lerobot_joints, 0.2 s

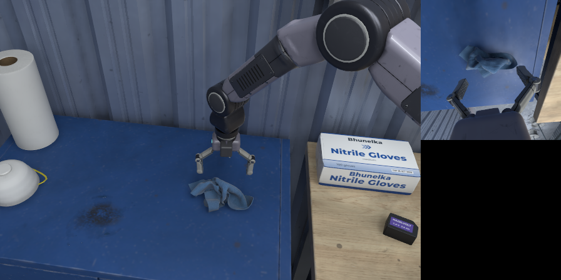R joints -9 62 79 0 39 47, 527 79 86, 0 0 -100, -62 -79 0, 92. Camera 99 439 680, 59 -45 -67, -59 -80 1
{"j1.pos": -8.5, "j2.pos": 61.9, "j3.pos": 78.7, "j4.pos": -0.1, "j5.pos": 39.4, "j6.pos": 46.7, "grip.pos": 100}

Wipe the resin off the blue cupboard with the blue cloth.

{"j1.pos": -8.4, "j2.pos": 63.8, "j3.pos": 77.5, "j4.pos": -0.1, "j5.pos": 38.8, "j6.pos": 55.6, "grip.pos": 100}
